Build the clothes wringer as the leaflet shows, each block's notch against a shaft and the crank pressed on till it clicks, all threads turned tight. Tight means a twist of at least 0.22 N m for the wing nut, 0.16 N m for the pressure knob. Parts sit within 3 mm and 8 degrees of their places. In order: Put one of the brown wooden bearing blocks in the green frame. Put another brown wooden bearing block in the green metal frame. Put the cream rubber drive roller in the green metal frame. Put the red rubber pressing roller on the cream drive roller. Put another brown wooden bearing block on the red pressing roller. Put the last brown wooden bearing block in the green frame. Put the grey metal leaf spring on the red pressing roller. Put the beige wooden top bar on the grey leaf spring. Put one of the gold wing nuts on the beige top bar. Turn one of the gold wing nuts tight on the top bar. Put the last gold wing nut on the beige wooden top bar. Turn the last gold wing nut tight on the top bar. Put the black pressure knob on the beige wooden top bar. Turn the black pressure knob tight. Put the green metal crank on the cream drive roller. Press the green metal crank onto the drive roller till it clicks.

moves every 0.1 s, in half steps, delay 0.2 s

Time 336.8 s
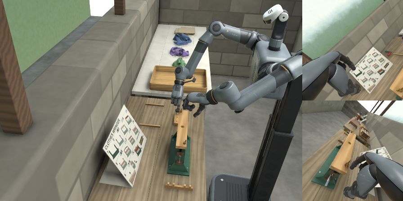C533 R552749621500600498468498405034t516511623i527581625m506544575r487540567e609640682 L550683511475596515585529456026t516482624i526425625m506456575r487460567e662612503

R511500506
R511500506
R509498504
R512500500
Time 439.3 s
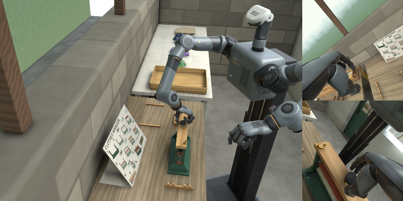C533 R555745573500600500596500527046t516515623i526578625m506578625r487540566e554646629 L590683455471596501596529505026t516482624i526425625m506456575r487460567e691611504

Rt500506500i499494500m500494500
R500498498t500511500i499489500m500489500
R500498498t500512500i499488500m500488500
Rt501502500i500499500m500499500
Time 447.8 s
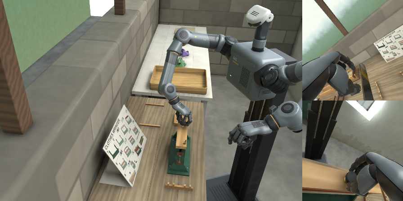C533 R555745573500600500584500445028t514525623i526569624m506569624r487541557e551643649 L590683455471596501596529505026t516482624i526425625m506456575r487460567e691611504

R500502500500538500500
R500502500500538500500
R498502500500530500500t511532488
R500500500500492500500
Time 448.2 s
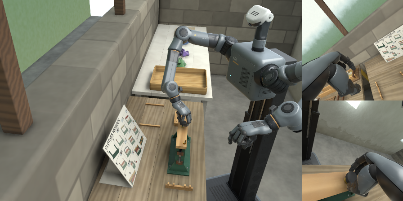C533 R555745573500600500566500425028t512525623i526569624m506570624r486542556e552642655 L590683455471596501596529505026t516482624i526425625m506456575r487460567e691611504

Rt515532488
hold
hold
hold
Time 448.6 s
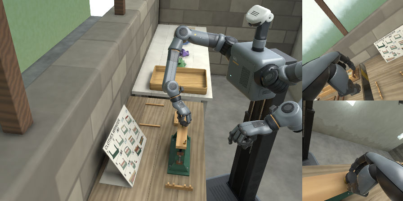C533 R555745573500600500564500423028t513525623i526569624m506569624r486542556e552642656 L590683455471596501596529505026t516482624i526425625m506456575r487460567e691611504

R500500500500500500500t510524493i499488497m500489496
R500500500500496500500t503507499i500497499m500497499
R500500500500494500500t500499500i500501500m500501500
R502500500500494500500t500499500i500501500m500501500
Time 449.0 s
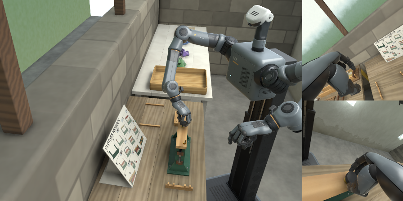C533 R555745573500600500565500424028t513525623i526569624m506569624r486542556e552642655 L590683455471596501596529505026t516482624i526425625m506456575r487460567e691611504

R502502502500496500500t500498500i500501500m500502500
R500500502500496500500t500498500i500502500m500502500
R500498500500496500500t501493500i501507500m500506500r500499502
R500494500500496500500t502490500i501510500m500511500r500499505
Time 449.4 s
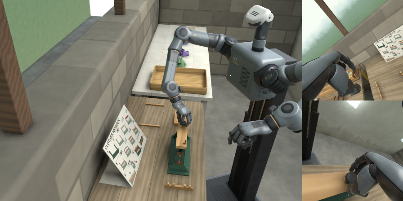C533 R555745573500600500568500427033t513522623i526571624m506571624r486542556e552642654 L590683455471596501596529505026t516482624i526425625m506456575r487460567e691611504

R500488500t503493500i501507500m500508500r500499505
R500480500500498500500m500504500r500499505
R500468500r500499505
R500458500m500499500r500499505
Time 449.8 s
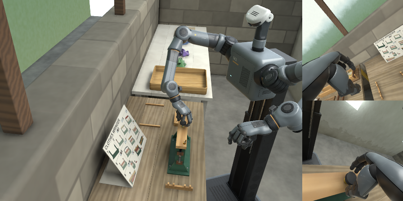C533 R555744573500600500570500429050t515514623i527580624m506581624r487541560e552642654 L590683455471596501596529505026t516482624i526425625m506456575r487460567e691611504

R500460500t501500500
R500468500
R500482502
hold
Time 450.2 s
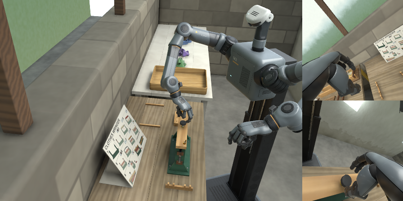C533 R555736573500600500571500429051t516513623i527580624m506581624r487540566e553636656 L590683455471596501596529505026t516482624i526425625m506456575r487460567e691611504

hold
hold
R498488491500510500500t500505500i500495500m500495500 Le499508506
R493474484500520502500
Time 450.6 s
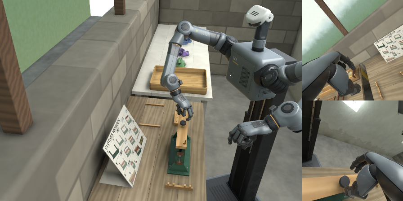C533 R555734573500600500571500429051t517513623i527580624m506580624r487540566e554635656 L590683455471596501596529505026t516482624i526425625m506456575r487460567e691611504

R485464481498528502500t500505500m500495500
R482460480498534502500t500503500i500499500m500499500
R477474491500538502500t501512499i500495500m500495499r500500498
R470488506500538502500t500500501i500499500m500499500r500500501
